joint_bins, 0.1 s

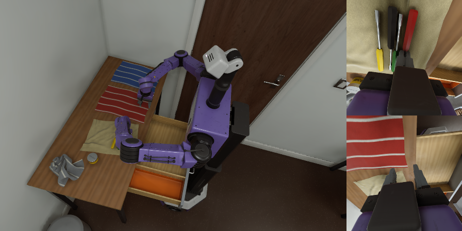R joints 67 50 102 118 38 113 -65, 422 -153 258, 0 -1 -100, -100 -8 0, 48. L joints 96 17 50 88 -65 -61 -4, 488 75 137, 0 0 -100, -100 -6 0, 5. Torso joints 844. Base. Camera 215 655 1365, 1 -58 -82, -97 -21 14

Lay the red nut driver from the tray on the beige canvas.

128 128 128 128 128 128 128 131 127 128 128 126 129 127 126 7 128 128 128 128
